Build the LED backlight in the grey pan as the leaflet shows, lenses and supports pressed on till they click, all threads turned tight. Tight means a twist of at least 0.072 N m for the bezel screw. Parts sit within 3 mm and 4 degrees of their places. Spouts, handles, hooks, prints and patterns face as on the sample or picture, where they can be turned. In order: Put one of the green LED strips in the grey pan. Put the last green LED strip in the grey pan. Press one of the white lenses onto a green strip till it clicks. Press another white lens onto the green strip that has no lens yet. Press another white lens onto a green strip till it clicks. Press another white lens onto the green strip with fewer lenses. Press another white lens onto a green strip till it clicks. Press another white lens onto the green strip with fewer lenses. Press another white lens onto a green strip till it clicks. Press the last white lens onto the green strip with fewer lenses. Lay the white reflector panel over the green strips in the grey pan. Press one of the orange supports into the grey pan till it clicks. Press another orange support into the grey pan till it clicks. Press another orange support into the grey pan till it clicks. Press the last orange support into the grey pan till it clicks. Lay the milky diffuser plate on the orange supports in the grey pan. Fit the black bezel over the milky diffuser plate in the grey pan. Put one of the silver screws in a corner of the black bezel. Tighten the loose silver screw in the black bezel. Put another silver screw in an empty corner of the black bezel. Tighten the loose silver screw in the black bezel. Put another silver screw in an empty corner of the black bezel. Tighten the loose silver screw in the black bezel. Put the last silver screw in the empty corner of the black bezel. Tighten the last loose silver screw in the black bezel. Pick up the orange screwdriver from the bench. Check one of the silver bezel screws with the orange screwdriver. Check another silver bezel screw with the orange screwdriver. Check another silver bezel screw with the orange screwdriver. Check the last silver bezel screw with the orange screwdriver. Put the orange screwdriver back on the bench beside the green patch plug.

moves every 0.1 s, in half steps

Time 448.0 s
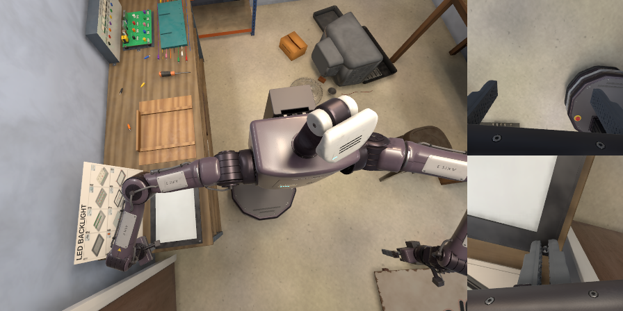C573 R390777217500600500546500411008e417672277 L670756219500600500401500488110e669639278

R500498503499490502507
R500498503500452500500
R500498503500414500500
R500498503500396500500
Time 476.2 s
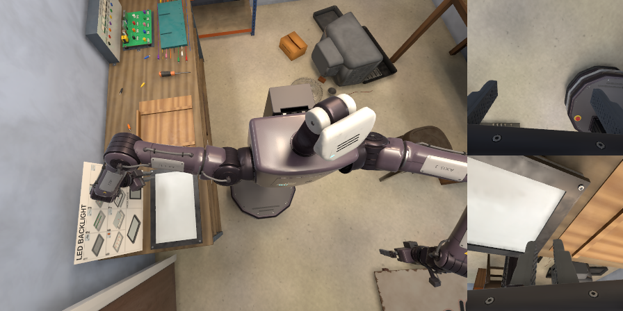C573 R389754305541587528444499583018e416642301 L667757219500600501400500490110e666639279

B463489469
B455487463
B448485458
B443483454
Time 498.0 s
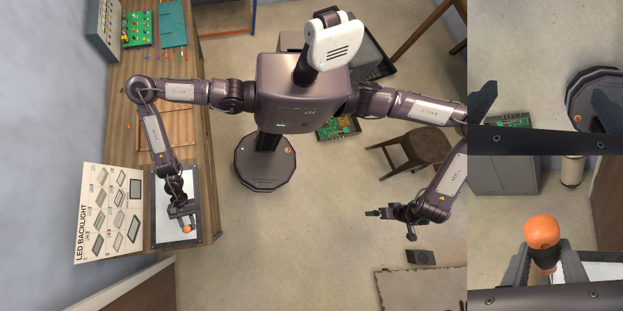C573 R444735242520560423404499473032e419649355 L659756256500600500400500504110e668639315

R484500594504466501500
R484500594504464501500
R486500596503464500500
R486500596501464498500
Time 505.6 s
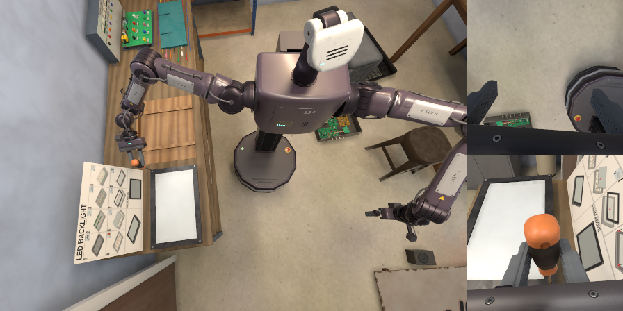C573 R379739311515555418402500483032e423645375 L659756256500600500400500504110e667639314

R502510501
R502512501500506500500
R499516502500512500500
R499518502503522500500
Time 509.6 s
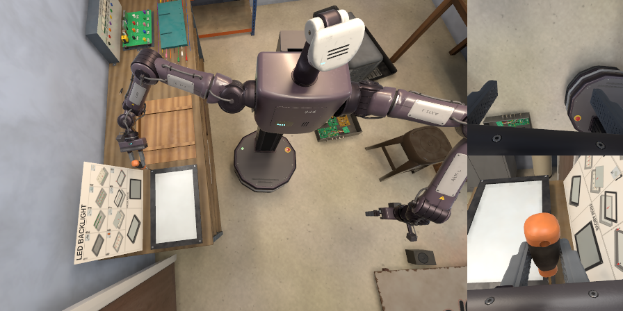C573 R379740311510554416401499487032e422646375 L660756256500600500400500504110e667639314

R498508503503530500500e511472515
R498508503504534498500e513470519
R498508503502534497500
R499508504502534497500
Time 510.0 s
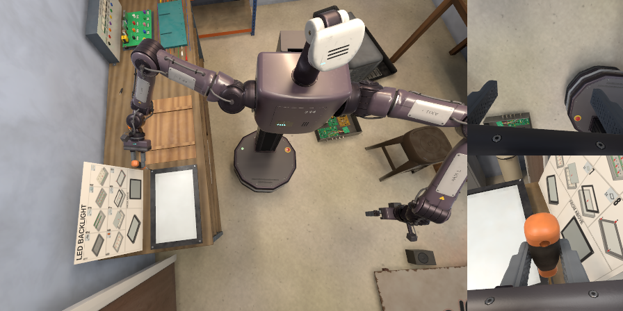C573 R378740311489554416401499512032e425640379 L660756256500600500400500504110e667639314

R499508504502534497500
R499508504502534497500
R499508504501534496500
R499508504501534496500
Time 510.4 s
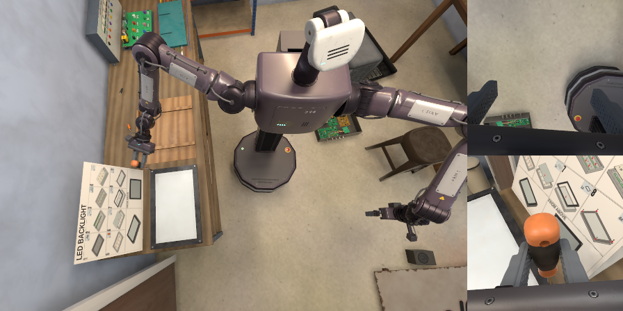C573 R377740311470554421406499534032e428636381 L660756256500600500400500504110e667639314

R499508504501530496500
R502506504501504496500
R506502502501478496500
R504492501502476497500
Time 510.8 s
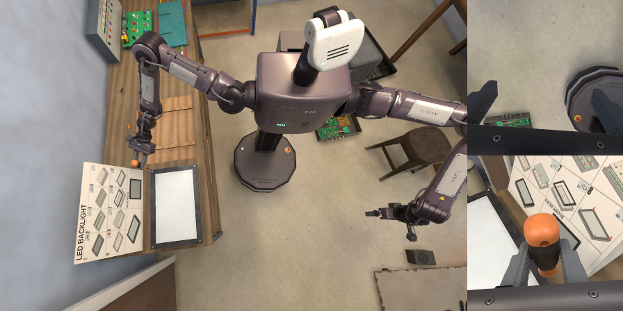C573 R377740311469554422407500536032e428635381 L659756256500600500400500504110e667639314

R502482501501486498500
R497470500
R494468498
R494478498500500500500
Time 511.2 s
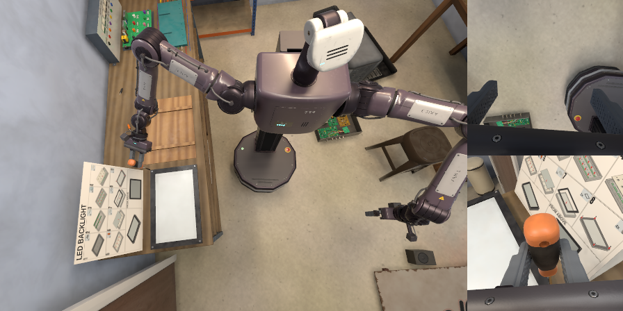C573 R376734310473555421405500532032e429632382 L659756256500600500400500504110e667639314

hold
hold
hold
R503500502500494500500
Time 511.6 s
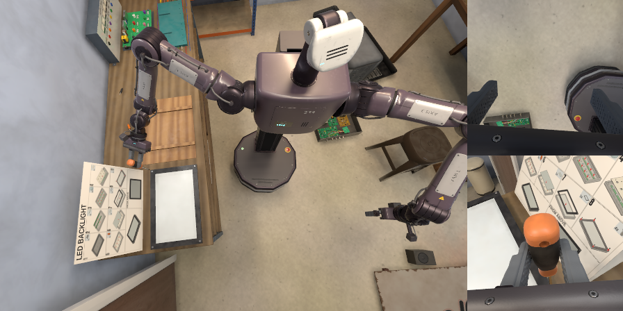C573 R376734310473555421405500532032e430631382 L659756256500600500400500504110e667639314

R505500503500486500500
R505502503497478500500
R506502502497472500500
R506502502497470500500
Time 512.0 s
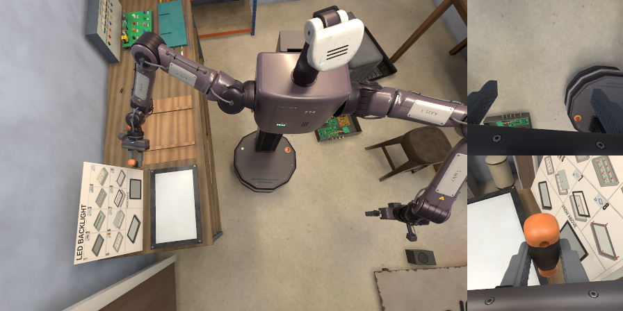C573 R377735310488554417401500514032e428635380 L659756256500600500400500504110e667639314

R506504502496470499500
R508504503496468499500
R507502505497468500500
R507502505497468500500
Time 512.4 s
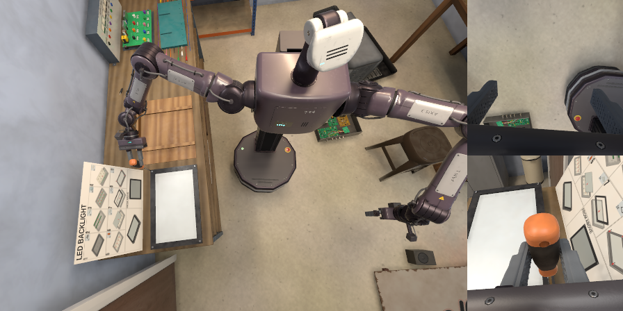C573 R378736311506552415400501493032e424642378 L659756256500600500400500504110e667639314

R508504503497470500500
R505502503497478500500
R503500502497486500500
R503504502
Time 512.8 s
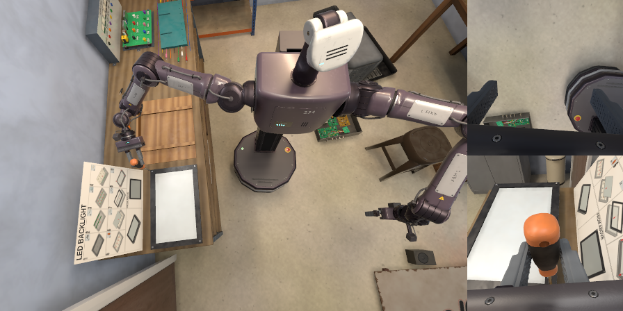C573 R379737311522550416403500475032e422650376 L659756256500600500400500504110e667639314

R503510502500498500500
R502512501
R500510503
R500510503500506500500
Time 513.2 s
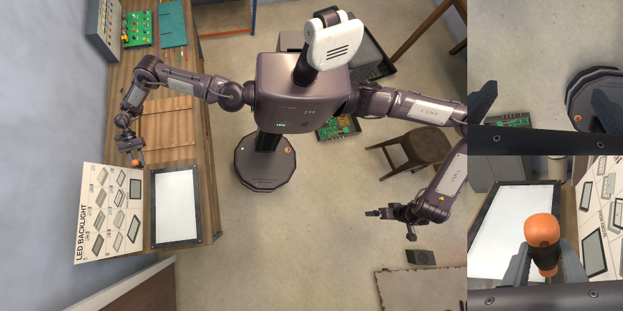C573 R379739311522550416403501475032e421653375 L659756256500600500400500504110e667639314

R500510503500514500500
R499510502500524500500
R497510500501530498500
R497510500503532500500
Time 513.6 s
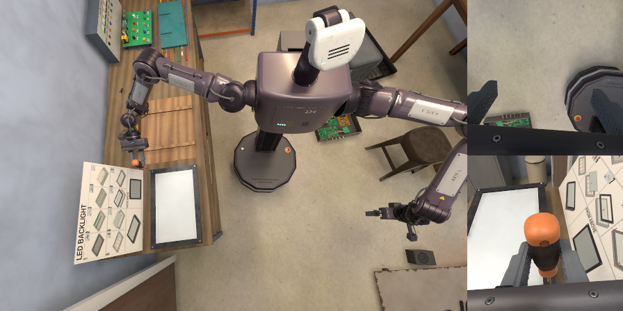C573 R378739311506549413400500493032e422648377 L660756256500600500400500504110e667639314

R498510503504534498500e513466519
R497510505502536497500
R497510505502536497500
R498510503502534497500
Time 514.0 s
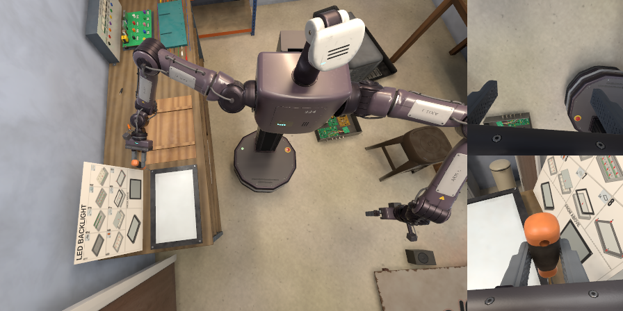C573 R378739311484549414402500519032e425641381 L660756256500600500400500504110e667639314

R498510503502536497500
R498510503502536497500
R499510504502530497500
R499508504502506497500
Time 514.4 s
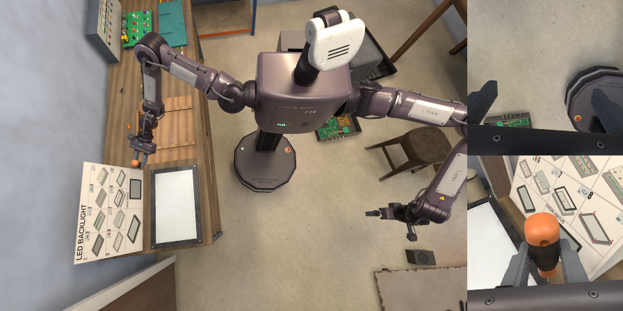C573 R377739311466549420408499539032e428638383 L660756256500600500400500504110e667639314

R502502504502482497500
R503494502502478497500
R503484502501486498500
R504470498
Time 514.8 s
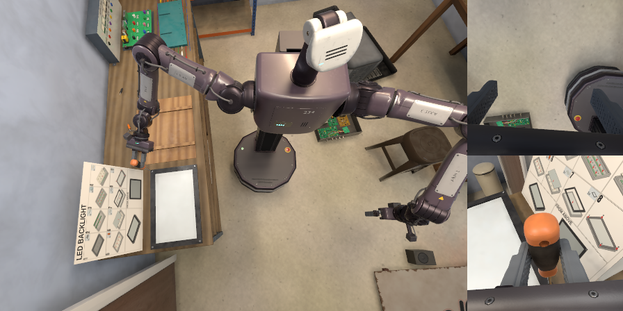C573 R377738311477550417404501527032e427637383 L659756256500600500400500504110e667639314

R506466492500498500500
R505478493
hold
hold
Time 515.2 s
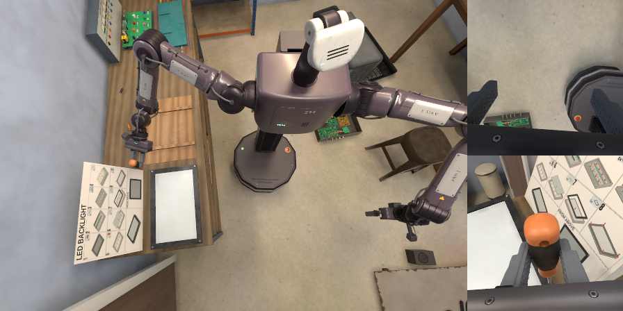C573 R378734309478550416404501526032e429634383 L659756256500600500400500504110e667639314

hold
R500498503
B499499499
B495494491
